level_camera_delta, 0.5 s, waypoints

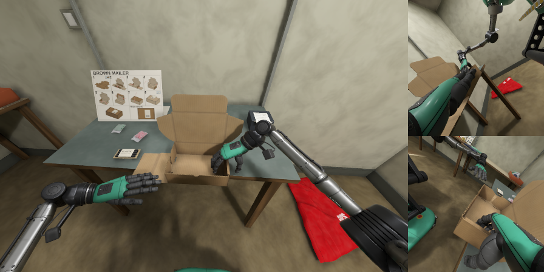R 92 470 326, -5 99 -11, -100 -4 3, 76, tips 15 7 125, 21 97 126, 4 98 125, -12 94 121, -27 91 108. L -226 486 212, 53 84 13, -82 54 -19, 29, tips 56 -104 74, 26 -144 97, 4 -153 101, -18 -145 97, -40 -120 89. Base. Camera 1299, 0 66 75, 100 1 0

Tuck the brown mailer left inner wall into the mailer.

R497502501513503498496t500498500i500494500m500493500r500497500l499500500 L474512485499497497501t500499500i500500500r500501501l500498497 B500500500
